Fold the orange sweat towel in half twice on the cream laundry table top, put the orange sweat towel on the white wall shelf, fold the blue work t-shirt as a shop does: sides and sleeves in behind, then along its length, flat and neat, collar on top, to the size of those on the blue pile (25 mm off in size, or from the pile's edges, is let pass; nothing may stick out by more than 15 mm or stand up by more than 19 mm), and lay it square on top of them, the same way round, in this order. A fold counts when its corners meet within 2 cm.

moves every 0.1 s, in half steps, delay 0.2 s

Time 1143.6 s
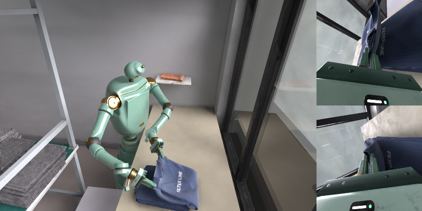C528 R499733432587545481455589508007e397702491 L510733489539531413451587509008e523692596

R484510504 L486508504
R484510504 L484510504
R484510504 L486512504
R484510504502498500500 L486512504498502498500
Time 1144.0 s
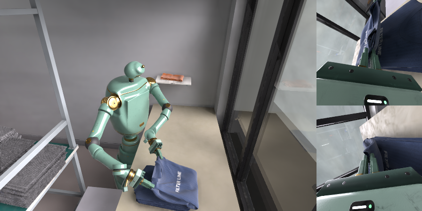C528 R496735433587545481455589508007e395703492 L507735489538531413451587509008e521694596

R484510504 L486510504
R484510502 L486510504
R484510504 L484510504
R484510504 L484510504
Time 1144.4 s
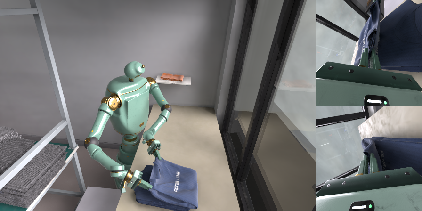C528 R492737434587545483455589508007e393703493 L504738490538530412452587509008e519696596

R484510504 L486510504500500498500
R486510502 L486512504
R484512504500498500500 L484512504500502498500
R484510504 L486510504
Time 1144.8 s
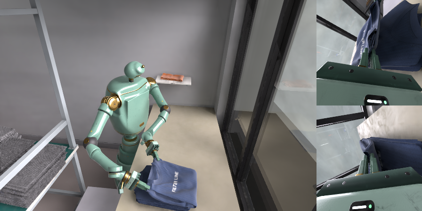C528 R489740434587545483455589508007e391704495 L501740491538529412452587508008e517698596

R484512504502498500500 L486510504
R486510504 L484510504
R484510502502498500500 L484512504498502498500
R484512504 L486512504
